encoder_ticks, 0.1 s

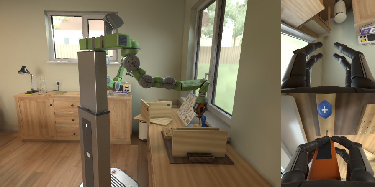R joints 33 40 34 21 43 -114 -131, 590 -500 931, 6 7 -100, -71 70 0, 6, tips 20 -5 140, 18 17 143, -18 22 145, -18 -29 145. L joints 18 8 46 94 46 -121 -51, 626 348 1182, 75 16 -64, -20 98 0, 30, tips 18 23 146, 18 -23 147, -18 -23 147, -18 23 147. Torso joints 756. Base. Camera -683 -1067 1362, 69 69 -20, 71 -70 1
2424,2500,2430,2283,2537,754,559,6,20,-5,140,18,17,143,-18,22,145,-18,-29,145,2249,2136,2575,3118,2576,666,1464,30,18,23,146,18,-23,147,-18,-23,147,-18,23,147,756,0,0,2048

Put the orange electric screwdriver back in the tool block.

2424,2497,2434,2284,2538,752,560,0,18,12,128,18,-24,116,-18,-24,115,-18,25,114,2250,2135,2575,3118,2576,667,1464,30,19,23,146,18,-23,147,-18,-23,147,-18,24,146,756,0,0,2048
